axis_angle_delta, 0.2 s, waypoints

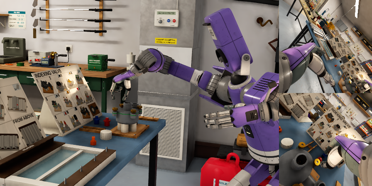R 566 -285 1028, 6 -12 -99, 90 -42 11, 18, tips 15 24 124, 16 71 125, 6 43 74, -10 40 66. L 420 284 1081, 33 -93 -18, -92 -36 17, 96, tips 15 12 123, 21 -106 124, 4 -106 125, -13 -107 122. Base. Camera 1173 1318 1373, -40 -90 -18, -92 40 3

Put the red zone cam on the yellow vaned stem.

right position: 1.2 -2.1 -1.4; rotation: -0.28 -0.07 0.96 26.1; gripper: 1.8; thumb: 0.0 -0.1 0.0; index: 0.0 -0.1 0.0; middle: 0.0 0.1 0.0; ring: 0.0 0.0 0.0
left position: 0.0 0.0 0.0
base: 0.0 0.0 0.0
